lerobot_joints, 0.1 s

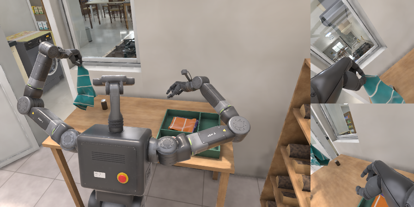R joints 117 66 -74 105 121 -56 40, 532 -161 971, -21 74 -64, 96 28 0, 17, tips 15 24 124, 15 70 125, 7 43 74, -10 40 66, -21 39 59. L joints 146 64 -69 88 90 -88 16, 536 370 1147, 36 -7 -93, -92 17 -36, 0, tips 15 -42 123, 17 -53 124, 7 -45 63, -10 -43 56, -22 -42 51. Torso joints 91. Base. Camera -551 -347 1605, 82 21 -53, 20 -98 -6
{"right_j1.pos": 117.3, "right_j2.pos": 65.8, "right_j3.pos": -74.4, "right_j4.pos": 104.8, "right_j5.pos": 121.1, "right_j6.pos": -55.7, "right_j7.pos": 40.2, "right_grip.pos": 18, "right_thumb_x.pos": 15.1, "right_thumb_y.pos": 24.1, "right_thumb_z.pos": 123.9, "right_index_x.pos": 14.9, "right_index_y.pos": 69.6, "right_index_z.pos": 125.2, "right_middle_x.pos": 6.5, "right_middle_y.pos": 43.2, "right_middle_z.pos": 74.1, "right_ring_x.pos": -9.7, "right_ring_y.pos": 40.3, "right_ring_z.pos": 65.8, "right_little_x.pos": -21.4, "right_little_y.pos": 39.1, "right_little_z.pos": 59.4, "left_j1.pos": 146.1, "left_j2.pos": 64.5, "left_j3.pos": -69.3, "left_j4.pos": 88.2, "left_j5.pos": 89.6, "left_j6.pos": -88.2, "left_j7.pos": 16.3, "left_grip.pos": 0, "left_thumb_x.pos": 15.2, "left_thumb_y.pos": -42.1, "left_thumb_z.pos": 122.6, "left_index_x.pos": 16.5, "left_index_y.pos": -53.4, "left_index_z.pos": 124.1, "left_middle_x.pos": 6.6, "left_middle_y.pos": -44.8, "left_middle_z.pos": 62.8, "left_ring_x.pos": -10.0, "left_ring_y.pos": -43.2, "left_ring_z.pos": 56.1, "left_little_x.pos": -21.6, "left_little_y.pos": -41.5, "left_little_z.pos": 50.9, "t1.pos": 91.2, "forward.pos": 0.0, "left.pos": 0.0, "turn_left.pos": 0.0}

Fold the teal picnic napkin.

{"right_j1.pos": 117.3, "right_j2.pos": 65.9, "right_j3.pos": -74.4, "right_j4.pos": 104.8, "right_j5.pos": 121.1, "right_j6.pos": -55.7, "right_j7.pos": 40.2, "right_grip.pos": 18, "right_thumb_x.pos": 15.2, "right_thumb_y.pos": 23.9, "right_thumb_z.pos": 123.9, "right_index_x.pos": 14.6, "right_index_y.pos": 69.5, "right_index_z.pos": 125.2, "right_middle_x.pos": 6.5, "right_middle_y.pos": 43.1, "right_middle_z.pos": 74.1, "right_ring_x.pos": -9.7, "right_ring_y.pos": 40.4, "right_ring_z.pos": 65.9, "right_little_x.pos": -20.8, "right_little_y.pos": 38.9, "right_little_z.pos": 59.1, "left_j1.pos": 147.7, "left_j2.pos": 59.0, "left_j3.pos": -68.6, "left_j4.pos": 87.7, "left_j5.pos": 89.1, "left_j6.pos": -91.1, "left_j7.pos": 21.2, "left_grip.pos": 0, "left_thumb_x.pos": 16.7, "left_thumb_y.pos": -50.7, "left_thumb_z.pos": 119.3, "left_index_x.pos": 18.4, "left_index_y.pos": -44.2, "left_index_z.pos": 120.3, "left_middle_x.pos": 6.5, "left_middle_y.pos": -44.8, "left_middle_z.pos": 62.6, "left_ring_x.pos": -10.3, "left_ring_y.pos": -42.7, "left_ring_z.pos": 55.6, "left_little_x.pos": -21.2, "left_little_y.pos": -41.5, "left_little_z.pos": 50.9, "t1.pos": 91.2, "forward.pos": 0.1, "left.pos": 0.0, "turn_left.pos": 0.0}
